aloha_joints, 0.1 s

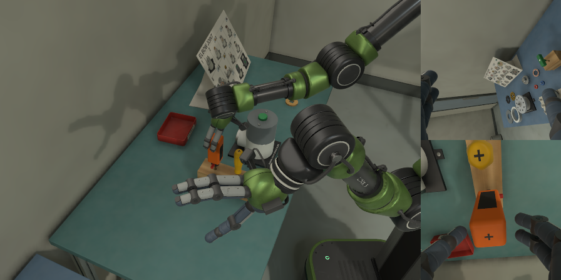R joints -17 41 47 -38 -106 -49, 684 -123 1042, 18 -9 -98, 41 91 -1, 60, tips 0 -39 146, 12 38 147, -12 38 147. L joints 15 30 111 0 -109 0, 717 392 1362, 92 25 -32, -31 -8 -95, 126, tips 0 75 145, 12 -74 147, -12 -74 147. Torso joints 827. Base. Camera 698 749 1888, 0 -72 -70, -100 -1 0
[0.263, 0.516, 1.935, 0.002, -1.897, 0.001, 1.00, 0.000, 0.075, 0.145, 0.012, -0.074, 0.147, -0.012, -0.074, 0.147, -0.300, 0.716, 0.821, -0.665, -1.857, -0.861, 0.48, 0.000, -0.039, 0.146, 0.012, 0.038, 0.147, -0.012, 0.038, 0.147, 0.827, 0.000, 0.000, 0.000]

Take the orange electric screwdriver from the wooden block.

[0.263, 0.516, 1.935, 0.002, -1.897, 0.001, 1.00, 0.000, 0.075, 0.145, 0.012, -0.074, 0.147, -0.012, -0.074, 0.147, -0.299, 0.748, 0.665, -0.645, -1.756, -0.783, 0.48, 0.000, -0.039, 0.146, 0.012, 0.038, 0.147, -0.012, 0.038, 0.147, 0.827, 0.000, 0.000, 0.000]
